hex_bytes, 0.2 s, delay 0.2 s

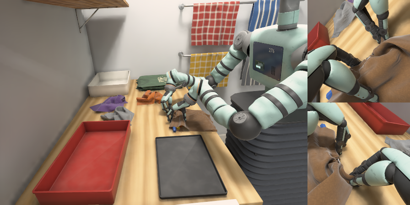R 63 463 852, 22 93 -29, -80 0 -60, 0, tips 12 36 105, 19 45 106, 3 39 105. L 98 464 774, -1 100 5, 100 1 -2, 60, tips 13 -3 107, 18 -74 108, 3 -77 105. Base. Camera 1258, -2 43 90, 100 5 0

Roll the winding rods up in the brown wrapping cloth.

7D77DC7EB800800800FFF8008008008008008008008008008008008008008008006E1800800800800800800800800800800800800
